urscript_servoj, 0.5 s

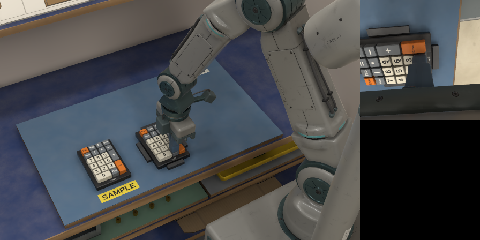R joints -23 25 -1 129 1 26 -66, 416 147 57, 1 0 -100, -100 3 -1, 0. Torso joints 516. Camera -366 642 1104, 58 -38 -72, -52 -85 3
servoj([-0.4058, 0.4315, -0.0174, 2.2467, 0.0128, 0.4547, -1.1580])
rq_move(255)
set_torso([0.516])

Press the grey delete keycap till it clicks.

servoj([-0.4020, 0.4684, -0.0133, 2.2429, 0.0108, 0.4237, -1.1562])
rq_move(254)
set_torso([0.515])
